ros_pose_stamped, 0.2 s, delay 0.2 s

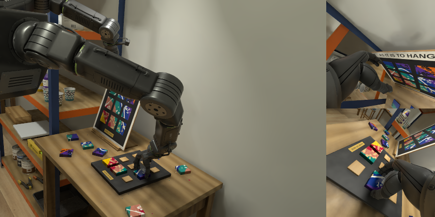R 402 -323 31, 0 0 -100, 37 93 0, 45, tips 12 9 105, 20 67 105, 5 67 105, -8 35 47, -18 35 42. L 594 -2 373, 0 0 -100, -87 -50 0, 65, tips 12 0 105, 20 -78 105, 5 -78 105, -8 -34 55, -18 -33 50. Base. Camera -392 -788 607, 85 43 -31, 48 -87 11
right_pose: {position: {x: 0.4018, y: -0.3234, z: 0.0313}, orientation: {x: -0.189, y: -0.982, z: 0.000, w: 0.002}}
right_gripper: {position: 0.0452}
right_thumb: {thumb_x: 0.0121, thumb_y: 0.0092, thumb_z: 0.1046}
right_index: {index_x: 0.0197, index_y: 0.0668, index_z: 0.1054}
right_middle: {middle_x: 0.0053, middle_y: 0.0670, middle_z: 0.1054}
right_ring: {ring_x: -0.0082, ring_y: 0.0354, ring_z: 0.0469}
right_little: {little_x: -0.0185, little_y: 0.0355, little_z: 0.0424}
left_pose: {position: {x: 0.5938, y: -0.0018, z: 0.3730}, orientation: {x: -0.867, y: 0.499, z: -0.001, w: 0.000}}
left_gripper: {position: 0.0654}
left_thumb: {thumb_x: 0.0125, thumb_y: -0.0003, thumb_z: 0.1046}
left_index: {index_x: 0.0197, index_y: -0.0782, index_z: 0.1053}
left_middle: {middle_x: 0.0055, middle_y: -0.0783, middle_z: 0.1055}
left_ring: {ring_x: -0.0083, ring_y: -0.0338, ring_z: 0.0551}
left_little: {little_x: -0.0182, little_y: -0.0333, little_z: 0.0496}
base: {forward: 0.0000, left: 0.0000, turn_left: 0.000}

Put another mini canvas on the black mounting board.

right_pose: {position: {x: 0.4008, y: -0.3247, z: 0.0302}, orientation: {x: -0.189, y: -0.982, z: 0.000, w: 0.002}}
right_gripper: {position: 0.0526}
right_thumb: {thumb_x: 0.0121, thumb_y: 0.0049, thumb_z: 0.1046}
right_index: {index_x: 0.0200, index_y: 0.0708, index_z: 0.1055}
right_middle: {middle_x: 0.0055, middle_y: 0.0709, middle_z: 0.1056}
right_ring: {ring_x: -0.0081, ring_y: 0.0346, ring_z: 0.0468}
right_little: {little_x: -0.0182, little_y: 0.0355, little_z: 0.0424}
left_pose: {position: {x: 0.5937, y: -0.0018, z: 0.3731}, orientation: {x: -0.867, y: 0.499, z: -0.001, w: 0.000}}
left_gripper: {position: 0.0653}
left_thumb: {thumb_x: 0.0125, thumb_y: -0.0002, thumb_z: 0.1046}
left_index: {index_x: 0.0197, index_y: -0.0784, index_z: 0.1053}
left_middle: {middle_x: 0.0055, middle_y: -0.0784, middle_z: 0.1055}
left_ring: {ring_x: -0.0084, ring_y: -0.0338, ring_z: 0.0544}
left_little: {little_x: -0.0181, little_y: -0.0333, little_z: 0.0497}
base: {forward: -0.0001, left: 0.0000, turn_left: 0.000}
